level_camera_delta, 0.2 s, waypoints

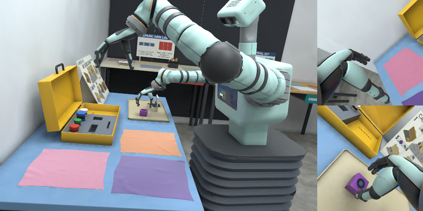R -35 420 1445, 0 100 0, -100 0 8, 56, tips 13 5 105, 18 74 105, 3 73 105. L -118 117 793, 0 100 0, 99 0 17, 81, tips 13 10 103, 18 -89 104, 3 -90 105. Base. Camera 488, 3 28 96, 99 -11 0

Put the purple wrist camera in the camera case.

R499504501500500500501t500500500i500500500m500500500 L500500500500500500500 B500500500
